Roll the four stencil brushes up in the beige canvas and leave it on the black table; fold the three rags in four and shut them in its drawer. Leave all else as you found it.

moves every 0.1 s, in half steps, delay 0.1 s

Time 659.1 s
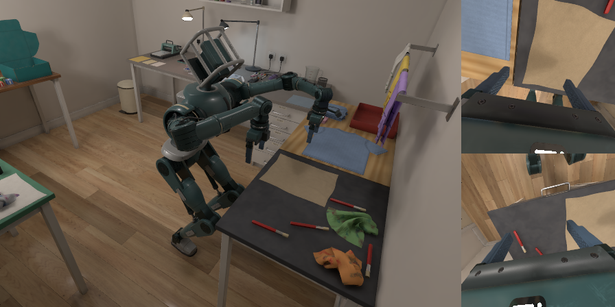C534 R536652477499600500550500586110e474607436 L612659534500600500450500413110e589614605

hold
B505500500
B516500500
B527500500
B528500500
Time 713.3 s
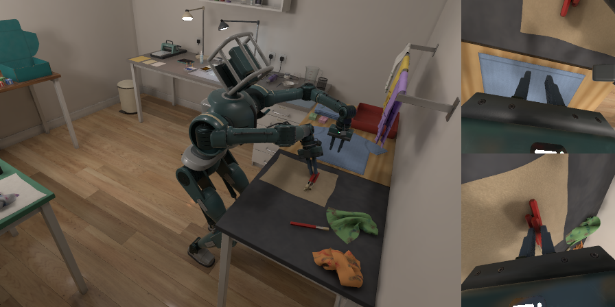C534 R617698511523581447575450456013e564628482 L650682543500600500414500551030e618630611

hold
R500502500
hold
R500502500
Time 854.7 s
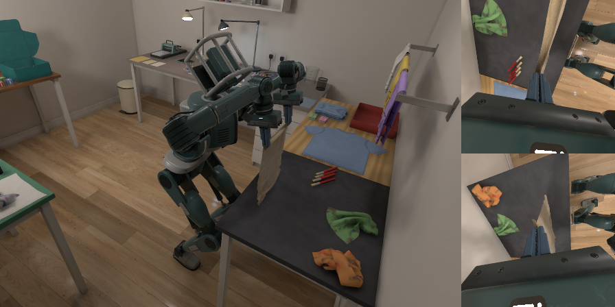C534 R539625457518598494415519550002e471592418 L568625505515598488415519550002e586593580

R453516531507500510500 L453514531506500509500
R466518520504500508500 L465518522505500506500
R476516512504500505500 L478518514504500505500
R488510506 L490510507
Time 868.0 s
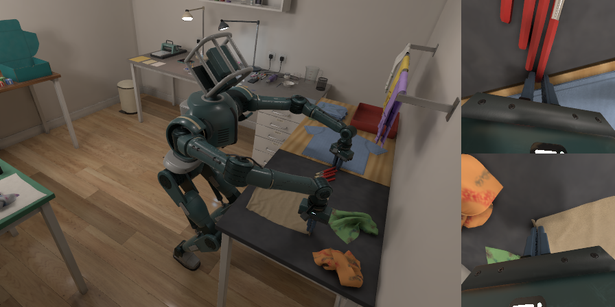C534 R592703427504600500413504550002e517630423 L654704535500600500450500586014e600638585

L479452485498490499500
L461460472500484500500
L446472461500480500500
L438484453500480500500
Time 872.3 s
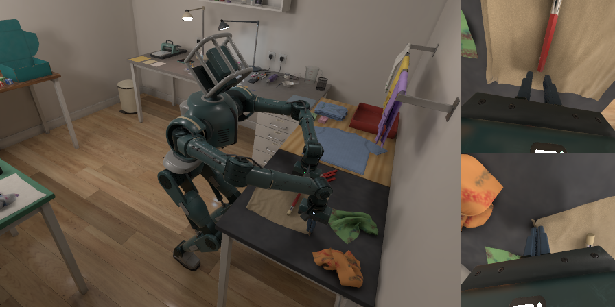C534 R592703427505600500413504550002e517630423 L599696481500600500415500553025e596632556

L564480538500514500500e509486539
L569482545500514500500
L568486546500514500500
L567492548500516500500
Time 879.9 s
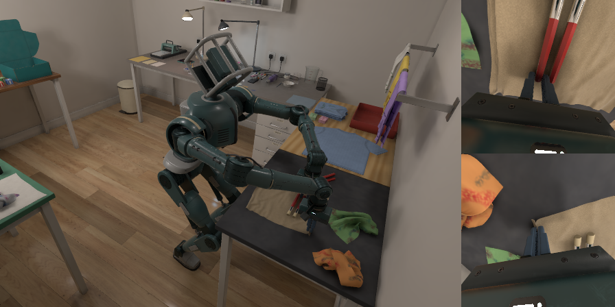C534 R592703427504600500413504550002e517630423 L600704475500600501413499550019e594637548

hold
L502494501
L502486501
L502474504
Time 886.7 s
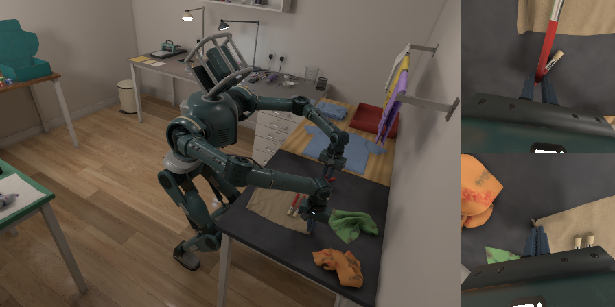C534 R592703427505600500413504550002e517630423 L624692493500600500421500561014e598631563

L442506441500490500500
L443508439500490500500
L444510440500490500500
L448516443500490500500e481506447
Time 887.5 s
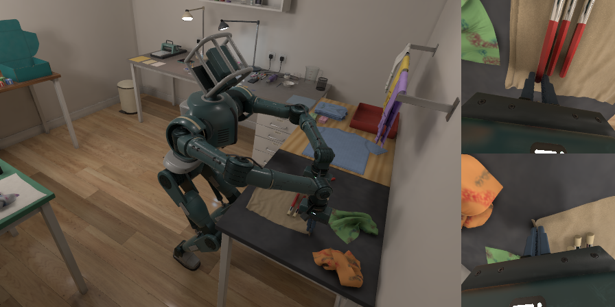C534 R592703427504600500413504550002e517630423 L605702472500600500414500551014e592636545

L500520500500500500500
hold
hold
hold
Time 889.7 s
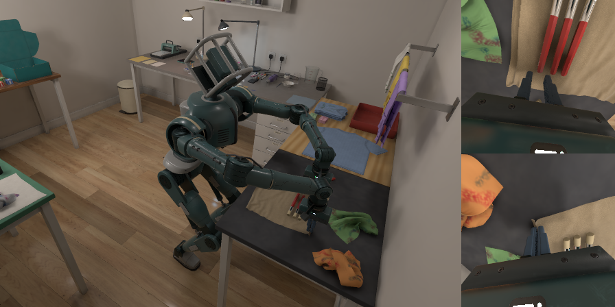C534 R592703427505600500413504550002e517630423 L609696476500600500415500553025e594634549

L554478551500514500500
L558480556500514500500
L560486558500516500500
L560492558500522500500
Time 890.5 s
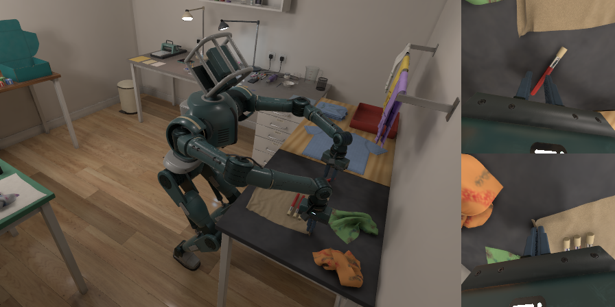C534 R592703427505600500413504550002e517630423 L634693500500600500437500578025e599633566

L549512548500532500500
L538514540498530499500
L528518530498526499500
L518524520500514500500
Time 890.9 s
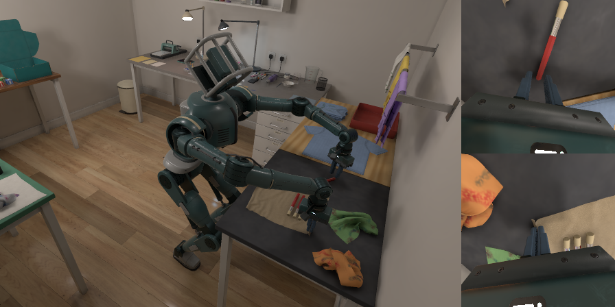C534 R592703427505600500413504550002e517630423 L644696510500600499457501590025e600635571

L507528510
L502520504
hold
hold
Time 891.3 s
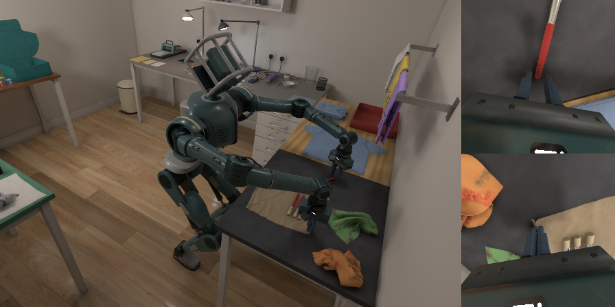C534 R592703427505600500413504550002e517630423 L644700511500600499457501590025e600637571

L500502500501500498500
L500508500
L498512499
L498514499
L500512500
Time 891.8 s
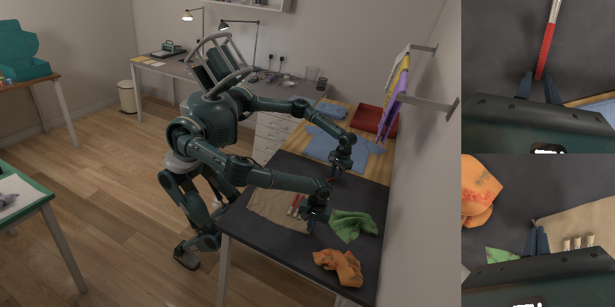C534 R592703427504600500413504550002e517630423 L644701511500600500457500590025e600638571

L500512500500502500500
L500510500
L500506500
L500502500
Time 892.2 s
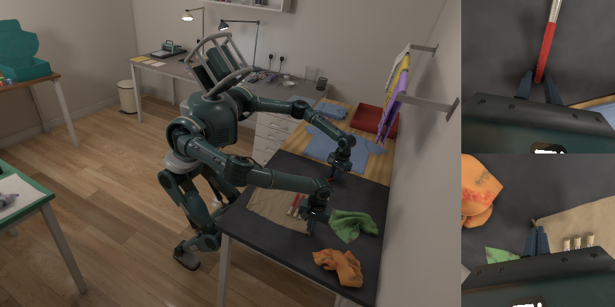C534 R592703427504600500413504550002e517630423 L644704511500600500458500591025e600639571

hold
hold
L500500500500500500474
hold
hold
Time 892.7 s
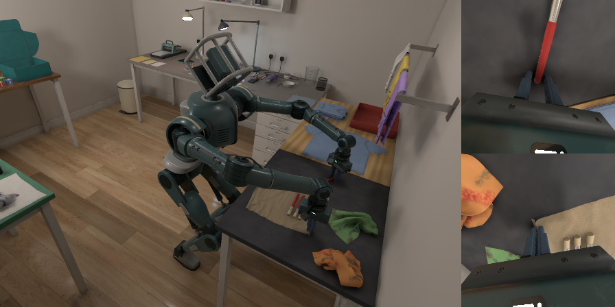C534 R592703427504600500413504550002e517630423 L644704511500600500458500591019e600639571

hold
hold
hold
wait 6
L498478499
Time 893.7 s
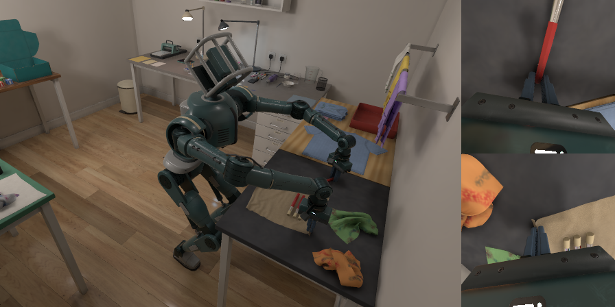C534 R592703427504600500413504550002e517630423 L644704511500600500458500591014e600639571

L495458496500498500500e499474502
L491454491500488500500e500468497
L486464485502478501500e498478489
L480476473502472501500
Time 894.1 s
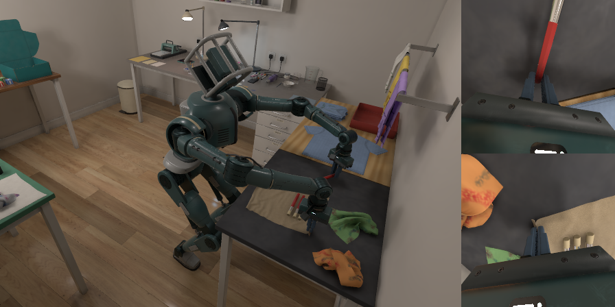C534 R592703427504600500413504550002e517630423 L642695508500600500448500585014e600634570

L475484462502468501500
L472488457500466500500
L469492451500466500500
L467496447500468500500
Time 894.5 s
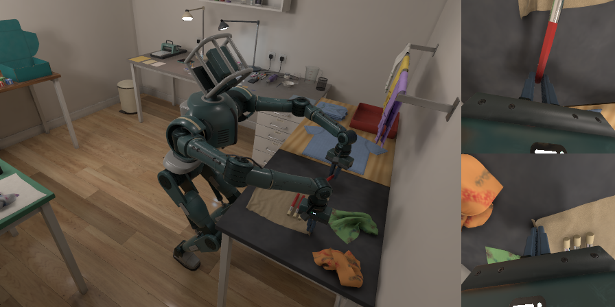C534 R592703427504600500413504550002e516630423 L636693499500600500430500572014e598633564

L462500443500470500500
L455502443500478500500
L447502440500486500500e487494456
L443504439500490500500
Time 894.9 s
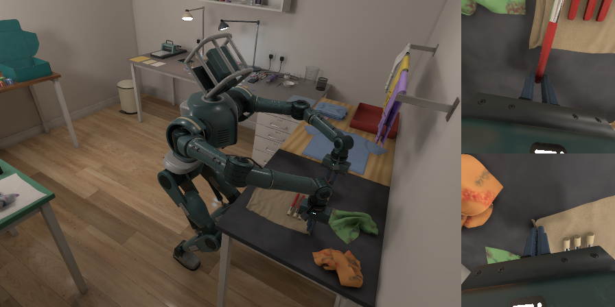C534 R592703427504600500413504550002e516630423 L625693485500600501418500558014e596633554

L443508439500492500500
L443512439500490500500
L446516441500490500500
L458528452499492502500
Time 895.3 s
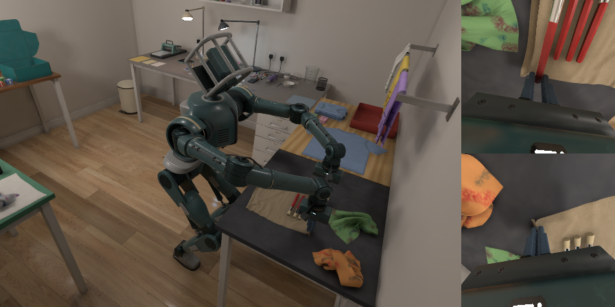C534 R592703427504600500413504550002e517630423 L613696472500600501415499552014e592634544

L473542466497494500500
L488542482
L496534495
L500518500
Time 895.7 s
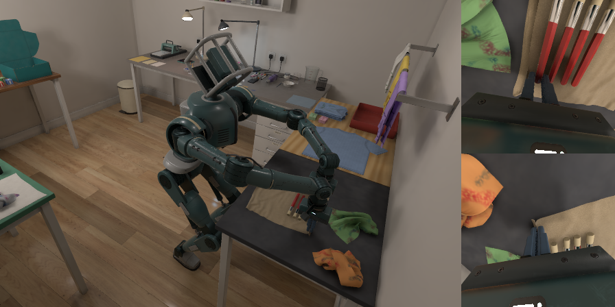C534 R592703427504600500413504550002e517630423 L610703468500600500414500550014e589639540

L500506500
hold
hold
L500502500502500501510
L500502500502502501505e497494493
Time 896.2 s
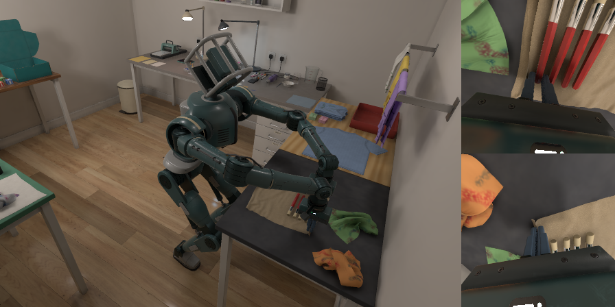C534 R592703427505600500413504550002e517630423 L610704468499600501414499550021e589640539

hold
L502498501
L502494501
L502486501
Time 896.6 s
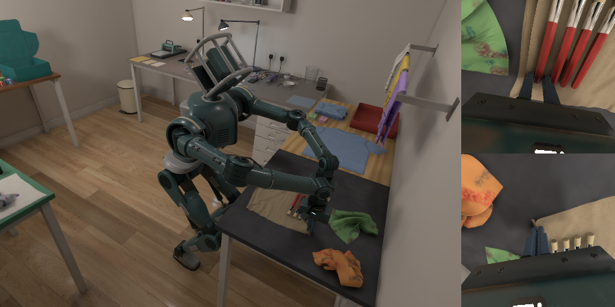C534 R592703427504600500413504550002e517630423 L610704468500600501414499551019e589639539

L502474504
L503468507500500500503
L504478505
hold
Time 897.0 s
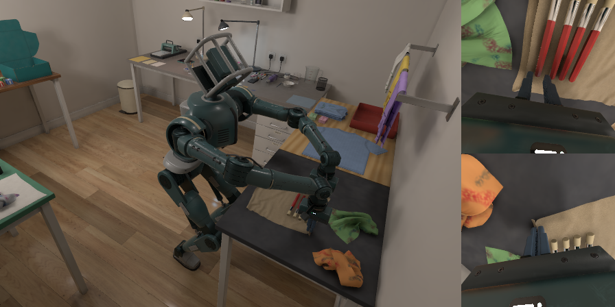C534 R592703427505600500413504550002e517630423 L611698469500600501414499551022e590636541

hold
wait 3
L505492504500498500507
L513482509
L524478515498500499500
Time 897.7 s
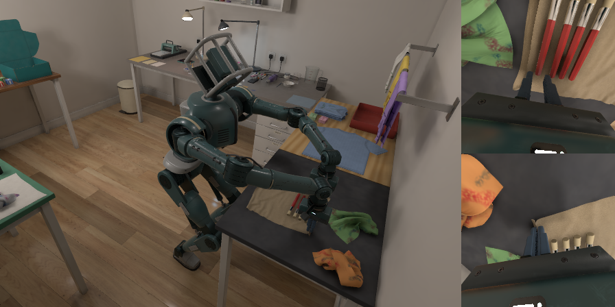C534 R592703427504600500413504550002e517630423 L612697470500600501414499550027e590635541

L532482518
L530496519
L527512517
L521518512
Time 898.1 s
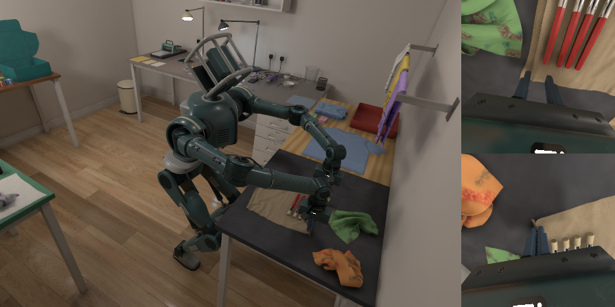C534 R592703427505600500413504550002e517630423 L618695474500600500414500551029e592635544

L511514508
L505508504
L502504501
hold
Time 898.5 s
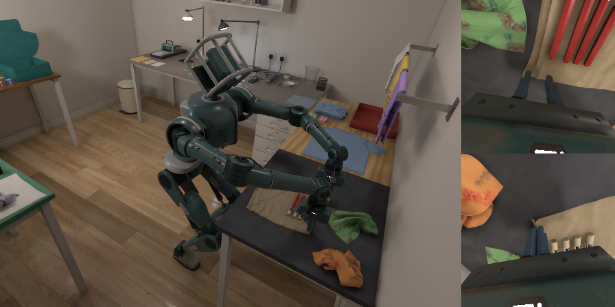C534 R592703427504600500413504550002e517630423 L620698475500600500414500551029e592636545

hold
L504504498500500500496
L508508496
L508514496
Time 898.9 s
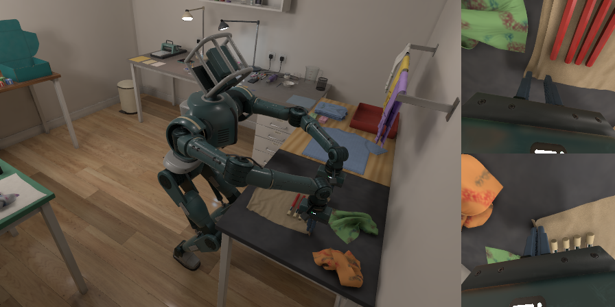C534 R592703427504600500413504550002e517630423 L621699475500600500414500551025e592637544

L510518497
L508518499
L506516499
L503514500
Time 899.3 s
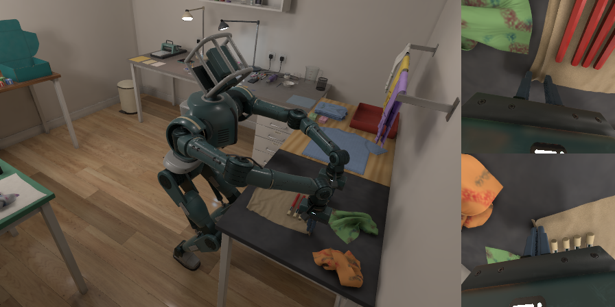C534 R592703427504600500413504550002e517630423 L623702475500600500414500551025e591639542

L501510498
L500504500
hold
hold
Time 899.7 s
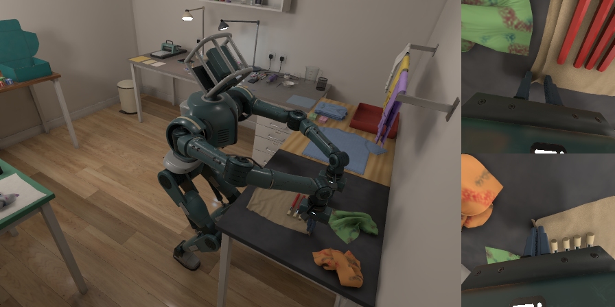C534 R592703427505600500413504550002e517630423 L623704475500600500414500551025e591640542

L500500500
hold
L500502500
L500506500
L500506500
L500506500
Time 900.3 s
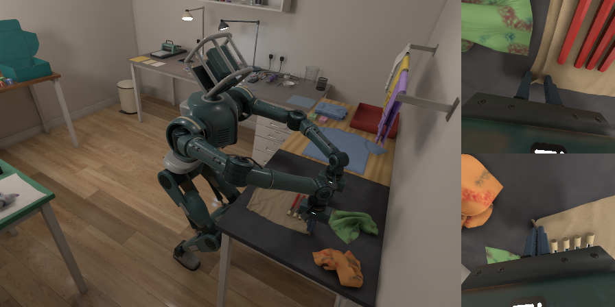C534 R592703427505600500413504550002e517630423 L623704475500600500414500551025e591640542

L500508500
L500508500500500500496
hold
L499506502500500500493
L496506502
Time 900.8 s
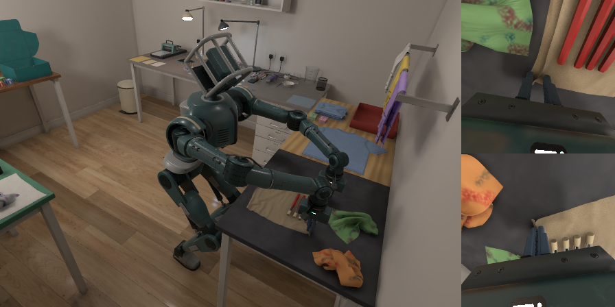C534 R592703427505600500413504550002e517630423 L623704475500600500414500551017e591640542

L496506502500498500496
L495508504
L495506504500500500496
L495506504
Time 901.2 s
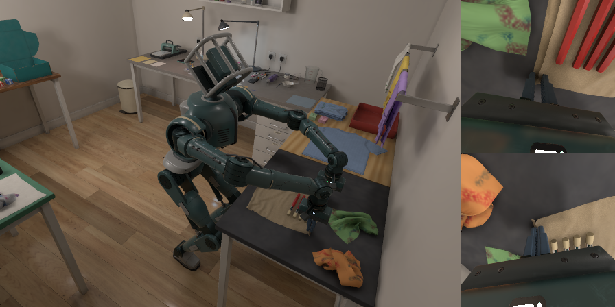C534 R592703427505600500413504550002e517630423 L622704475501600500413501550008e591640543

L498508503500500500497
L495506504
L495506504
L495508504
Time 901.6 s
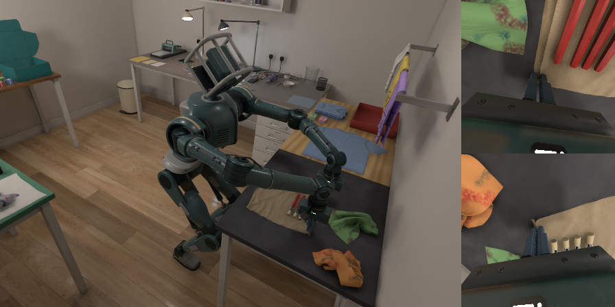C534 R592703427505600500413504550002e517630423 L621704476501600500413501550007e592640545

hold
L498506503
L499506502
hold
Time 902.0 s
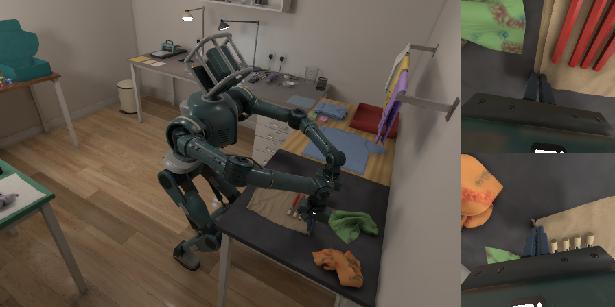C534 R592703427505600500413504550002e517630423 L621704476501600500413501550007e592640545

hold
hold
R497496500501500498500 L499500502
R495492504502500497500 L497494500496500499500
R492486504502500494500 L497486500491502499500
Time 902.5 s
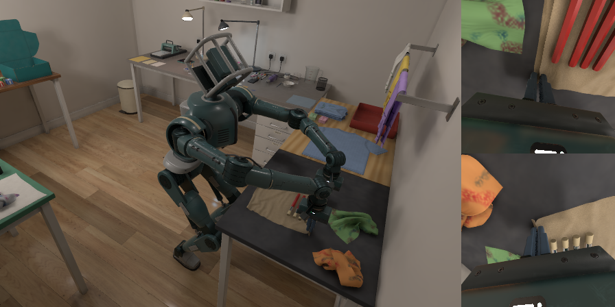C534 R591702427506600501414504550002e515629422 L620704476501600498413502550007e593640546

R491484506499500492500 L499480502490502497500
R489484505496502492500 L496478502489500495500
R488486506494502491500 L492482504491500491500
R487486508493500490500 L490484507494500491500
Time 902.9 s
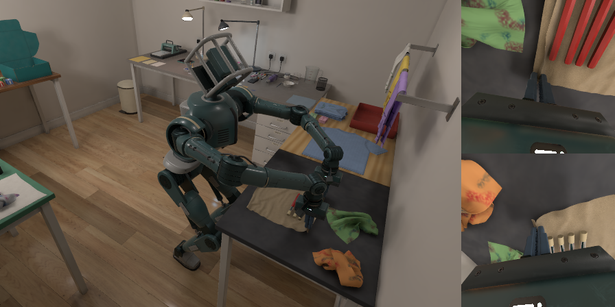C534 R589699429512599499415511551002e510626418 L619700476505599491414509550007e596637553

R488488506494500488500 L487486508495500489500
R488490506495500489500 L486488509495500489500
R485492507494500491500 L486490509494500491500
R484492508494500491500 L486492509494500491500
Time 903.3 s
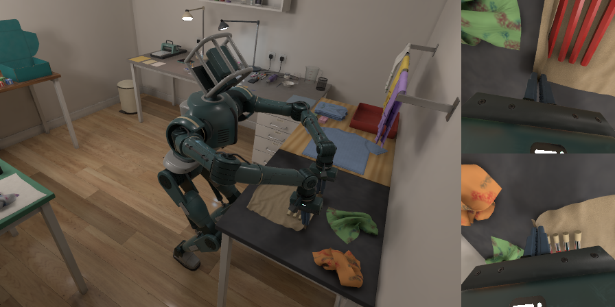C534 R586696430521598494416521550002e505622415 L616697478513598487415518550007e598635559

R483494510494500491500 L483492510493500490500
R484494508494500491500 L483492510493500490500e505484521
R486494509494500491500 L485494511494500491500
R486496509494500491500 L484496508496500492500
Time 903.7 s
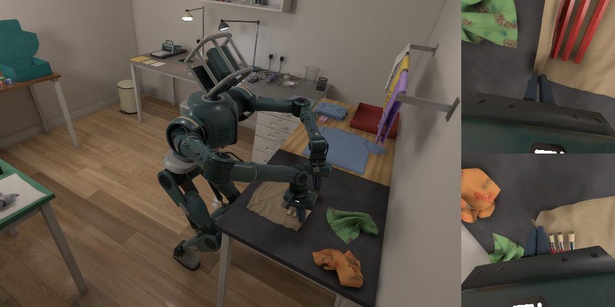C534 R583695432528596490418529549002e500620413 L613695480520596482417527549007e599632564

R484496508496500492500 L483496510494500491500
R484496508496500492500 L483494510494500491500
R483496510494500491500 L483496510494500491500
R483498510494500491500 L485496511495500489500
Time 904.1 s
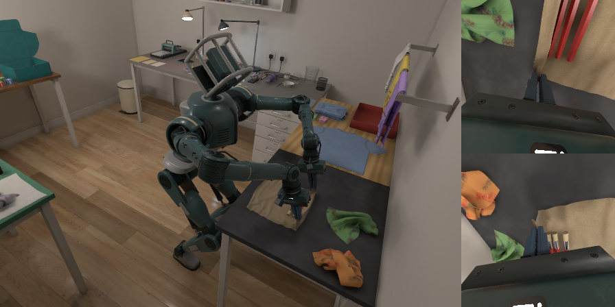C534 R579694435534593486420536547002e496619412 L609694482527594478419535547007e599631568

R484498508494500491500 L483496510495500489500
R484498508494500491500 L483496510494500491500
R483498510496500492500 L483498510495500494500
R483498510496500492500e484508491 L483498510496500492500
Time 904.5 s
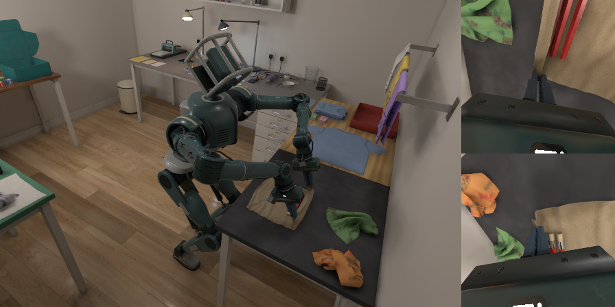C534 R575693437541590482423544546002e492618410 L605693485534590474422543546006e599630571

R483500510496500492500e487518491 L483500510496500492500
R483500510495500494500e487518491 L482500512496500492500
R485500511495500494500e487520491 L482500512496500492500
R485502511496500492500e483542486 L483498510496500492500
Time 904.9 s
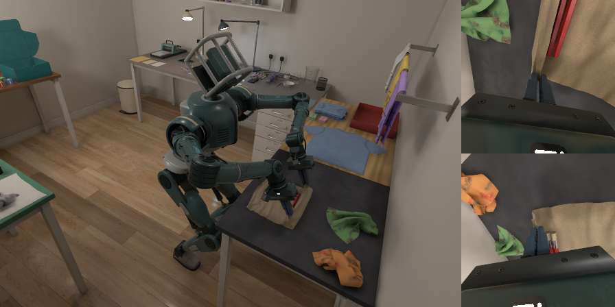C534 R572693439545587479425549544002e489622408 L601693487539587471425549544006e600630573

R483502510496500492500e480560483 L483500510495500494500
R483502507496500495500e481562486 L483502510495500494500
R483502507496500495500e480554490 L483502513497500493500
R484504508496500495500e485544494 L485504511497500493500e499498502
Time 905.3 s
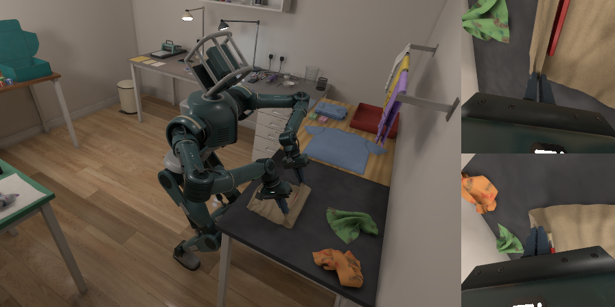C534 R568693441549584477427554542002e485634405 L598693489544584468428554543006e600630575

R487504508496500495500e488540496 L487504508498500496500e500498503
R491502506498500496500e491530499 L489500505498500496500e502500501
R493504503500500497500e493520500 L492506504e502504501
L496504502
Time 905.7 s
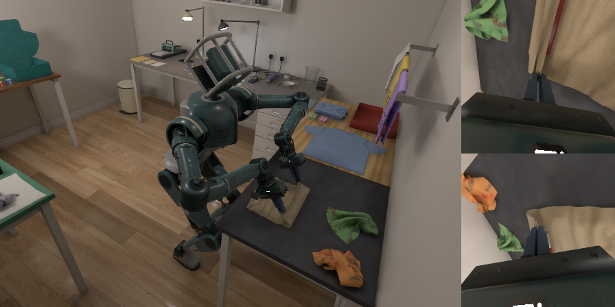C534 R566694442552582476429557542002e483641405 L595694491546582467429557542006e600630575

R499500502
hold
hold
hold
